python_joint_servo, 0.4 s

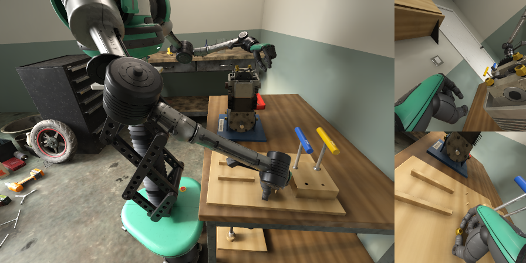R joints 39 47 -63 55 117 -50 -92, 467 -313 768, 2 3 -100, 37 93 4, 7, tips 17 31 106, 18 63 108, 6 43 74, -10 40 66, -21 39 60. L joints 23 37 -15 91 100 -56 -63, 536 156 1043, 31 -50 -81, -37 72 -59, 7, tips 15 -32 124, 15 -62 125, 6 -44 74, -10 -40 66, -22 -39 60. Torso joints 376. Base. Camera 313 -736 1242, -11 85 -51, 99 9 -6
right.servo_j([0.672, 0.825, -1.098, 0.961, 2.034, -0.868, -1.603])
right.gripper.move(0.007)
right.move_thumb(0.017, 0.031, 0.106)
right.move_index(0.018, 0.063, 0.108)
right.move_middle(0.006, 0.043, 0.074)
right.move_ring(-0.010, 0.040, 0.066)
right.move_little(-0.021, 0.039, 0.060)
left.servo_j([0.396, 0.645, -0.263, 1.590, 1.738, -0.973, -1.091])
left.gripper.move(0.007)
left.move_thumb(0.015, -0.032, 0.124)
left.move_index(0.015, -0.062, 0.125)
left.move_middle(0.006, -0.044, 0.074)
left.move_ring(-0.010, -0.040, 0.066)
left.move_little(-0.022, -0.039, 0.060)
torso.move(0.376)
base.move(0.000, 0.000, 0.000)

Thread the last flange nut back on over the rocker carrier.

right.servo_j([0.672, 0.824, -1.097, 0.958, 2.034, -0.869, -1.605])
right.gripper.move(0.000)
right.move_thumb(0.017, 0.034, 0.106)
right.move_index(0.018, 0.055, 0.108)
right.move_middle(0.006, 0.043, 0.075)
left.move_middle(0.006, -0.044, 0.073)
